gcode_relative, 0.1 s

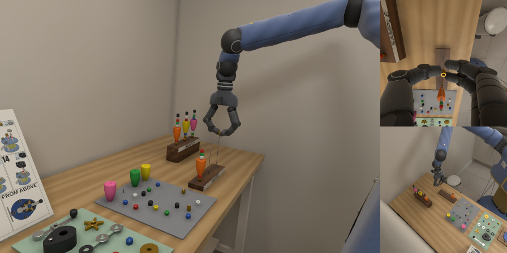R 763 -182 154, -1 0 -100, -88 -48 1, 5, tips 0 -15 159, 15 11 160, -15 13 160. Base. Camera 43 453 393, 81 -55 -22, -54 -84 7

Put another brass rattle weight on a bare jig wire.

G91 G1 X-0.4 Y-0.6 Z-6.5 A0.0 B0.0 C0.0 S3.3
